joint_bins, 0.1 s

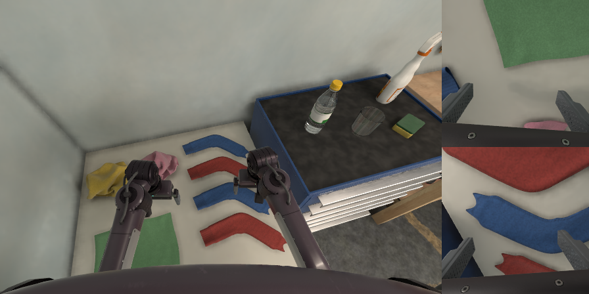R joints -1 0 -17 97 -1 -95 18, 429 -114 884, 0 0 -100, 0 100 0, 110. L joints -12 0 -2 106 -2 -94 4, 391 209 881, 0 0 -100, 0 100 0, 110. Torso joints 880. Base. Head 0 54. Camera 127 0 1581, 58 0 -82, 0 -100 0

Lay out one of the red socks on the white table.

133 128 128 124 133 130 134 220 138 130 120 121 134 128 139 220 128 128 128 128 128 128
